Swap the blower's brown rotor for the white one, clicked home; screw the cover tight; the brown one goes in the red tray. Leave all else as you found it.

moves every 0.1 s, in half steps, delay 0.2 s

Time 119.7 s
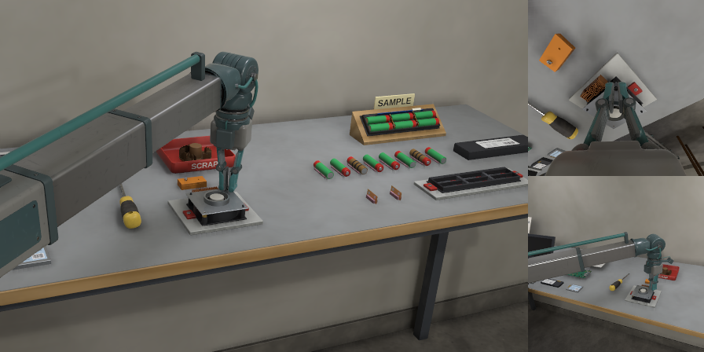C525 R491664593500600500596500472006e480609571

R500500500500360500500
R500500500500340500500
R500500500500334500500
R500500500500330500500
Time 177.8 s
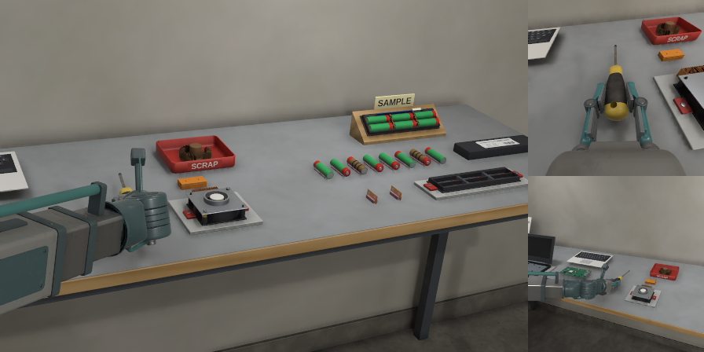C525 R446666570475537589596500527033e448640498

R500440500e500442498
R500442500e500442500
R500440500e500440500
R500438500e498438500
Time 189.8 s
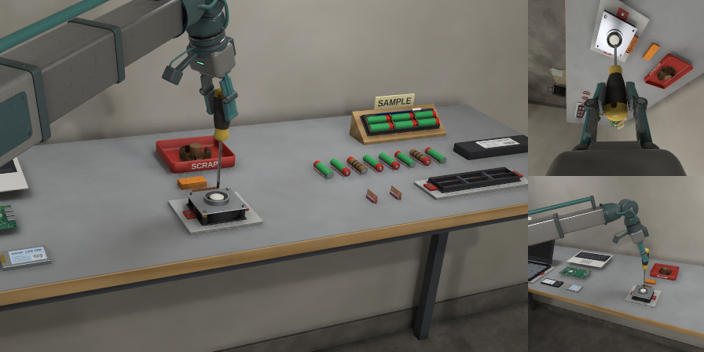C525 R486621581518595525418500558033e464570546

R494500468502340500500
R492500469502338500500
R491500471500338500500
R493500471500338500500
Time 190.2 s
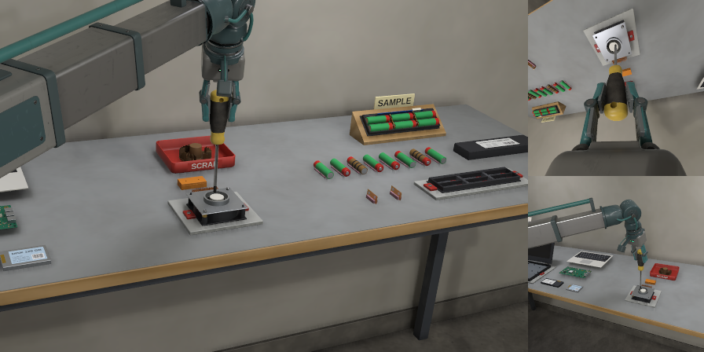C525 R485621576494595530402500478033e474570538

R491498471500338500500
R491500471500338500500
R490502476500338502500
R491504480500342502500
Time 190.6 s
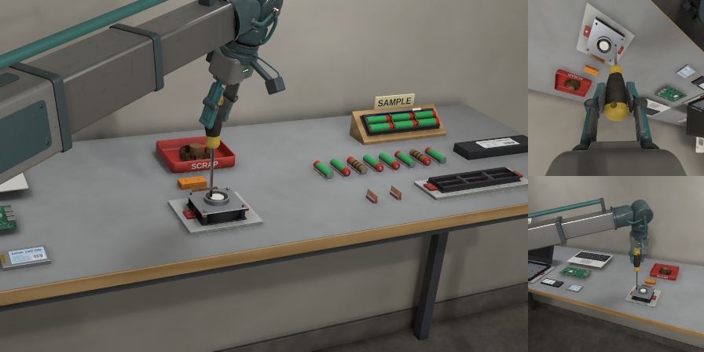C525 R484621571473595515453500412033e484570541

R492508485500362502500
R496510493500390500500
R497510497500428500500
hold
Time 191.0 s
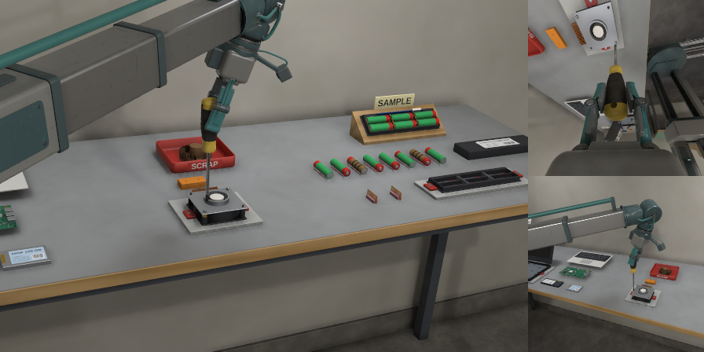C525 R482622568470595491530501405033e487570551

hold
hold
hold
hold
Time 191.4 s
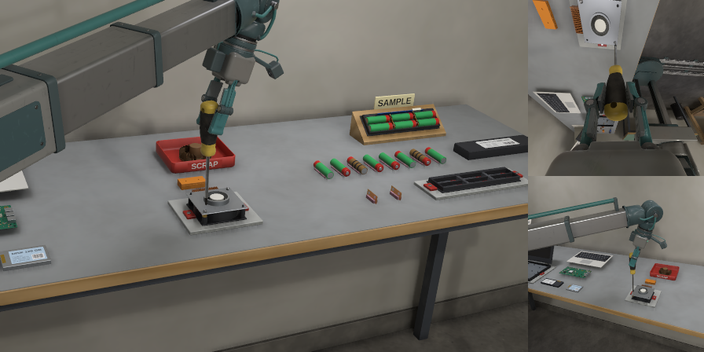C525 R482623568473595484552501414033e485572556

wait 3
R496502501500506500500
R494504500500510500500
R496510499499516502500
R500516500499518502500
R502520501499520502500
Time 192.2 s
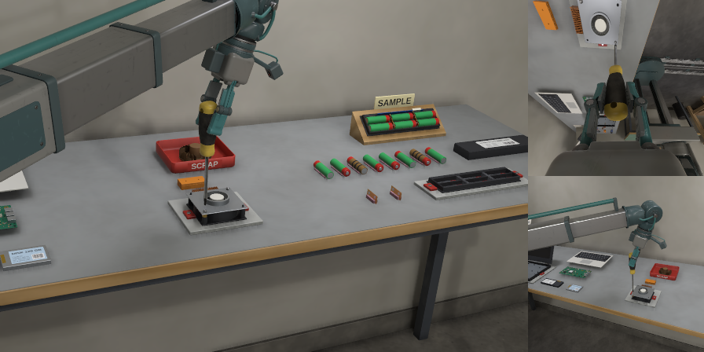C525 R482623568473595485549501413033e484572555

R502520501500526502500
R501516498500556500500
R501512496500592500500
R499510496500622500500
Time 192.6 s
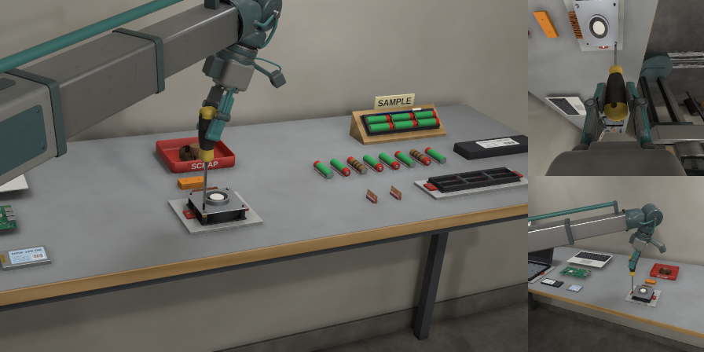C525 R482626568470595488539501408033e486574554

R499510496500636500500
R497510497498642500500
R497510497498644500500
R497510497500644502500
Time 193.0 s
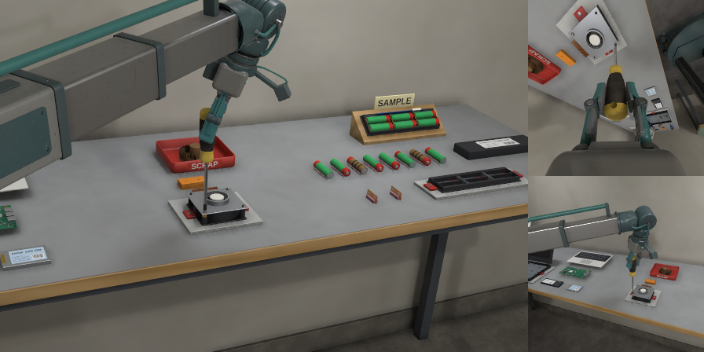C525 R482626567469595507479501402033e486575544

R497510497500644502500
R497510497499644502500
R496510499499644502500
R496510501499644502500
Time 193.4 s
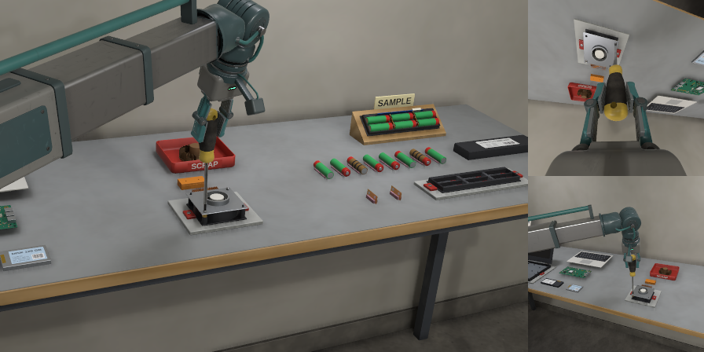C525 R481626567480595526423501436033e479575532

R494510501499644502500
R494510501499646502500
R497508503500646502500
R497508503500646502500
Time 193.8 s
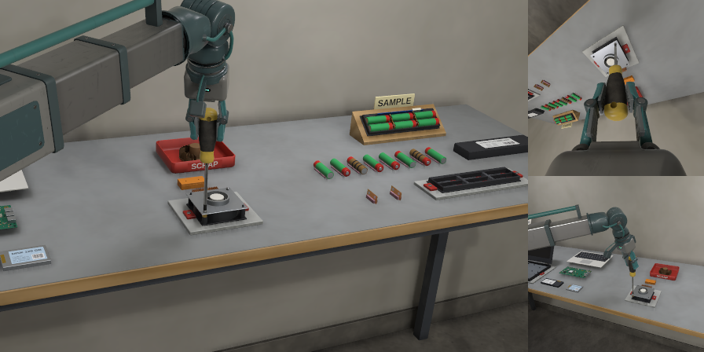C525 R481626567503595532400501506033e466576527

R497508505500642502500
R499508504500624500500
R499506504500604500500
R499506504500586500500
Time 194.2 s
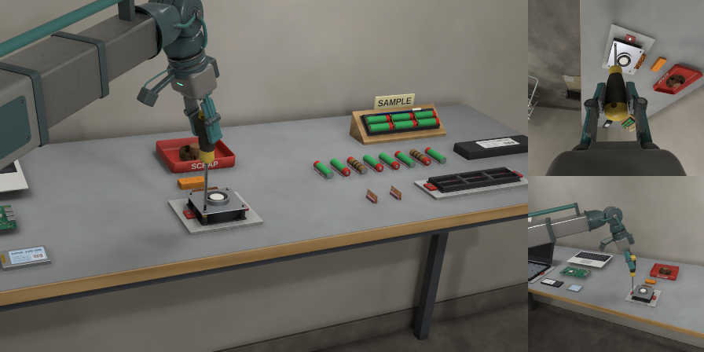C525 R480626567526595519439501579033e455576533

R500506502500578502500
R500506502500574502500
R500506502500574500500
R500506502498574500500
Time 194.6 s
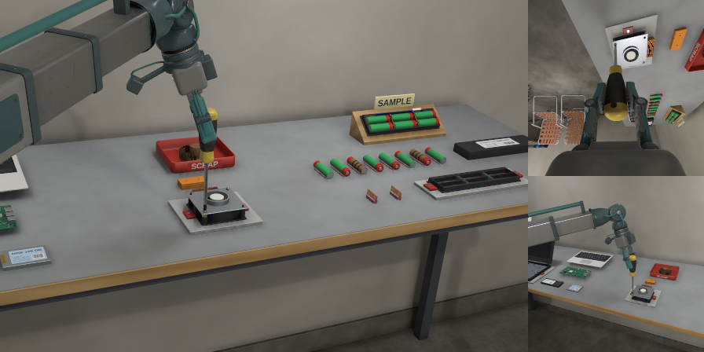C525 R480626568532595506482500598033e452575541

R501506504498574500500
R502506501499574502500
R502506501500576502500
R502506501500576500500
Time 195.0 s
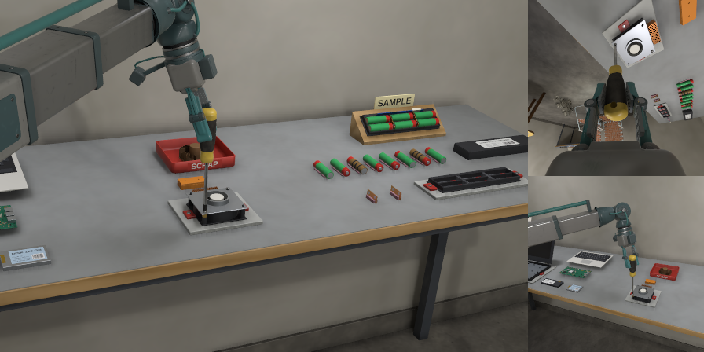C525 R480626568532595493519500598033e452575548

R500506502500576500500
R500506502498574500500
R502506501498574500500
R502506501499576502500
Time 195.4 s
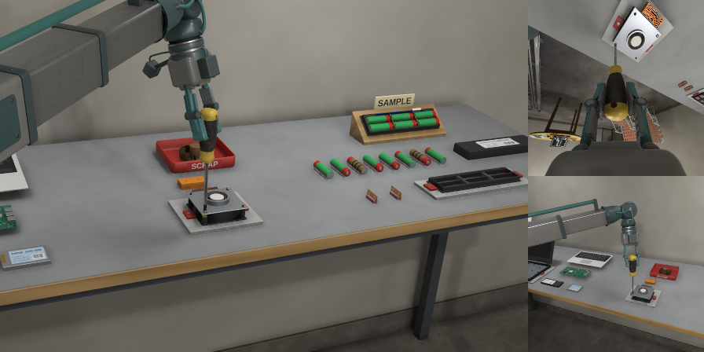C525 R480626568527595482555500584033e455575555

R502506500500574502500
R502506500500562502500
R500506500500548500500
R500506500498536500500
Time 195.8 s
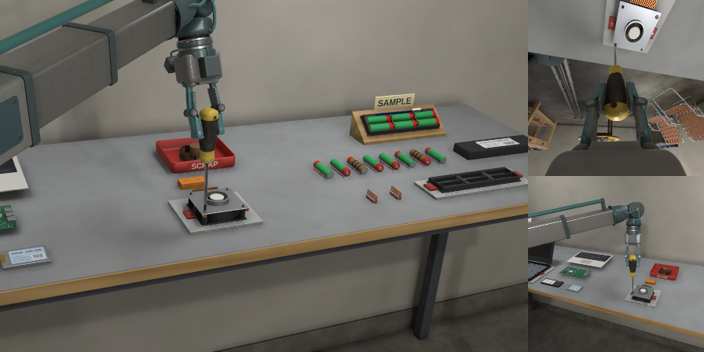C525 R481626569518595474582500558033e460575560

R500506500498530500500
R500506500499528502500
R500506500499528502500
R500506500499528502500
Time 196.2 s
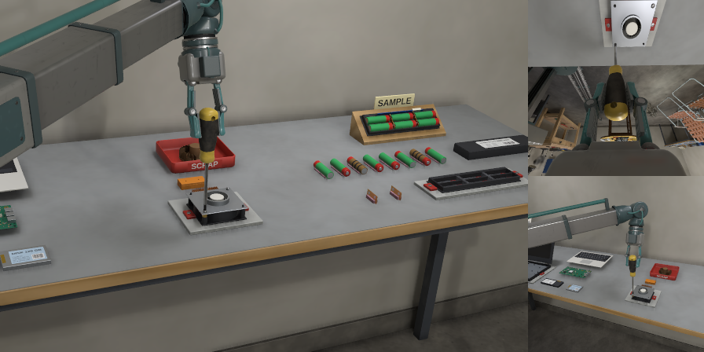C525 R481626569513595471591500541033e463575563

R500506500499528502500
R500506498500528502500
R500506498500528502500
R500506498500528502500
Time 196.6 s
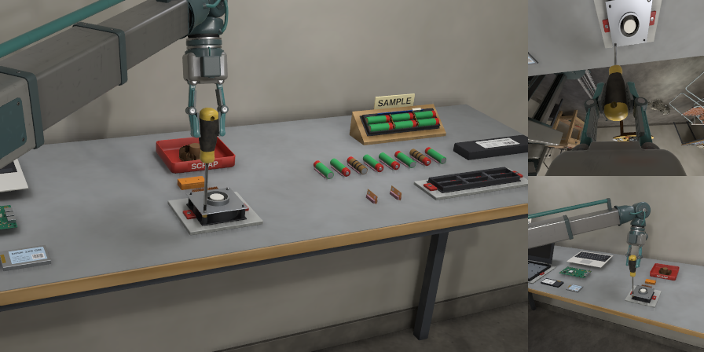C525 R481626569510595469595500531033e465575564

R500506500499528502500
R500506500499528502500
R500506500499526502500
R500506500499526502500
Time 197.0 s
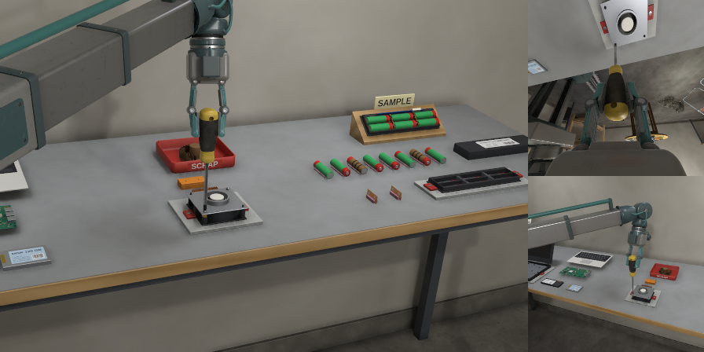C525 R481626569505595468599500517033e467575564

R500506498500528502500
R500506498500528502500
R500506498500528502500
R500506500499528502500
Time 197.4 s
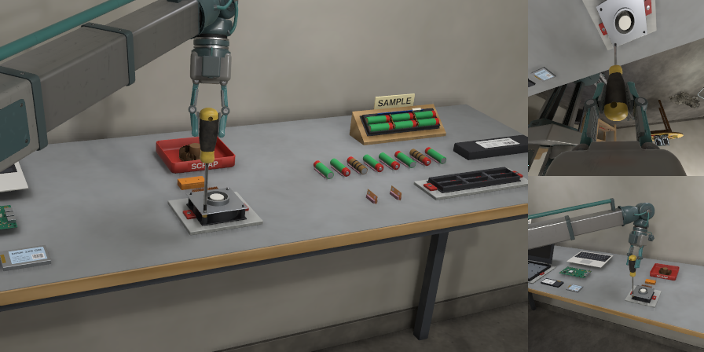C525 R481626569501595468600500505033e469575565

R500506500499528502500
R500506500499528502500
R500506500499528502500
R500500500500494500500
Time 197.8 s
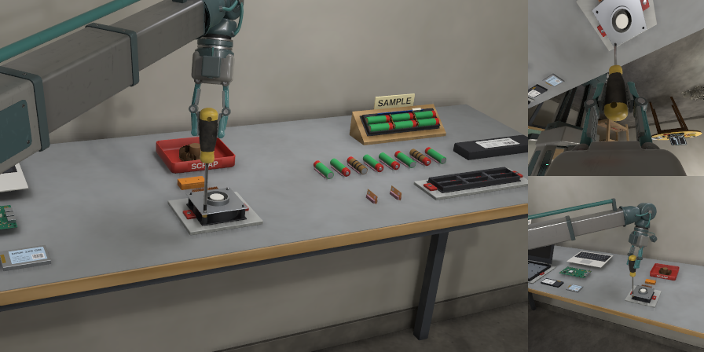C525 R481626569497595468600500492033e472575565

hold
hold
hold
hold
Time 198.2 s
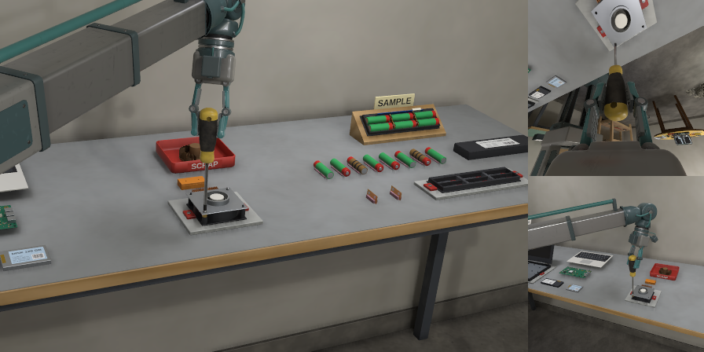C525 R481626569497595468600500491033e472575565

hold
R500496500
R500488500
R500480500
R501474496504498501500
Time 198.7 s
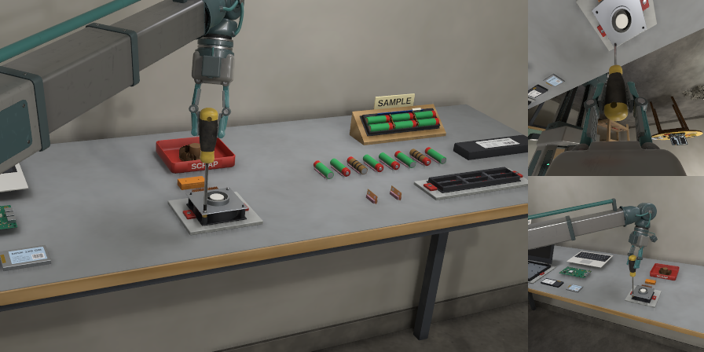C525 R481626569498595468600500493033e472575565

R501470489509498502500
R502464477520492505500
R502460467533486510500
R500478457554476519500
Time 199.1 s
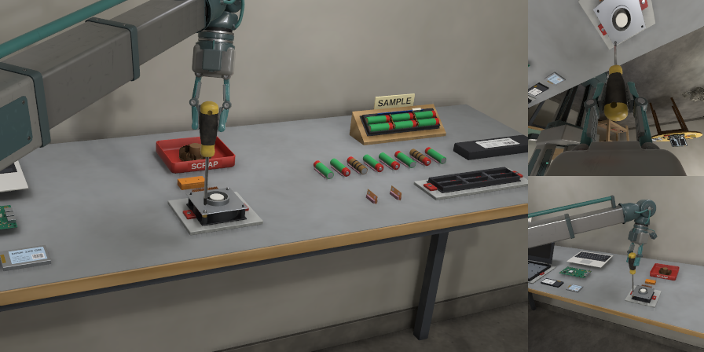C525 R481623568497595470600501494033e472572563

R493504454573466529500
R484538459589460534500
R475562467597460534500
R462582481600466531500
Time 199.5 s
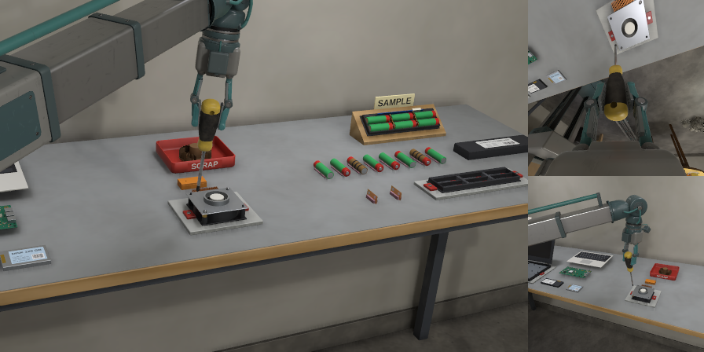C525 R481620562489599497599512508033e474567546

R451594492601474526500
R438602507598482521500
R424604519593492518500
R411604530586502514500
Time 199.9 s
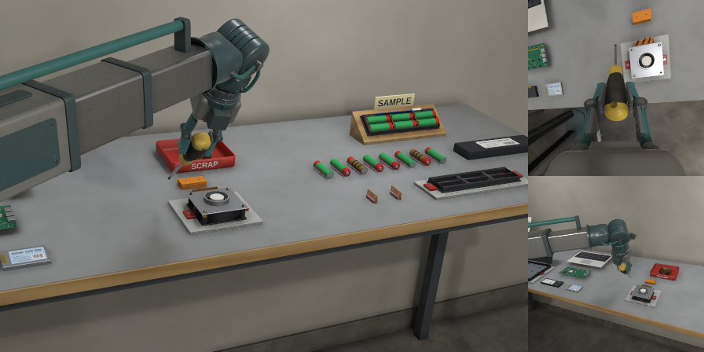C525 R475633559469585543592516534033e478582518

R399602540579510509500
R390602546567516506500
R388604548554520503500
R409606539536520503500
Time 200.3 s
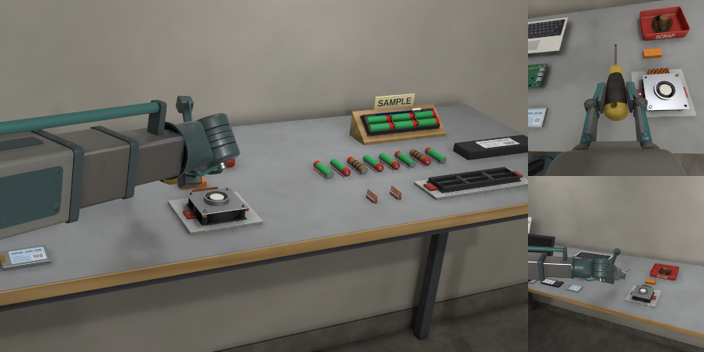C525 R462648564464555576591506540033e469610502

R433604527519518503500
R460590514
R477568506502508501500
R490546500
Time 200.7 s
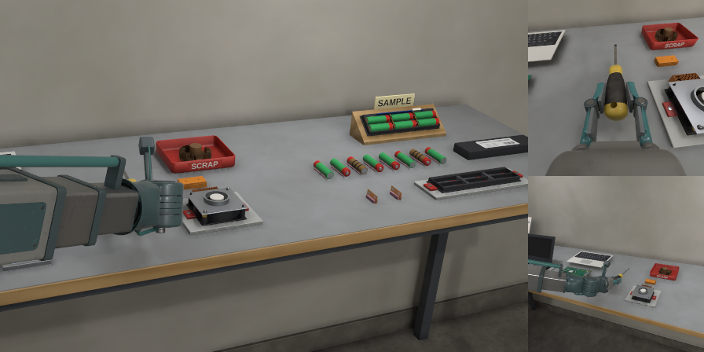C525 R448664570471537588595500531033e453632499

R494532500
hold
R500510500
R500504500
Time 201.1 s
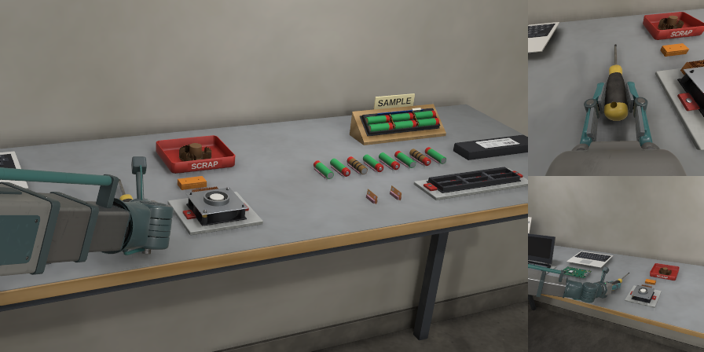C525 R446671570474537589596500528033e449640499

hold
hold
R500502500500500500532
hold
hold
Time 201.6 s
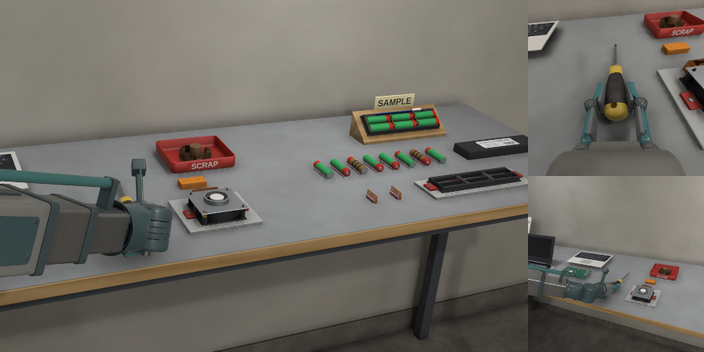C525 R446672570473537589596500528033e449641499

hold
hold
hold
R500494500
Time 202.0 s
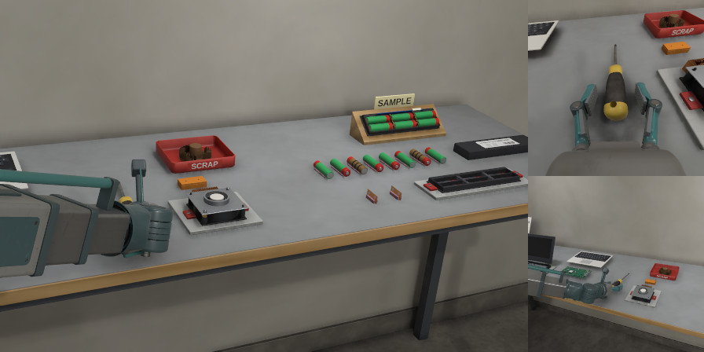C525 R446672570474537589596500528065e449641499

R500484500
R500464500
R500440500498498500500
R502414491491496498500
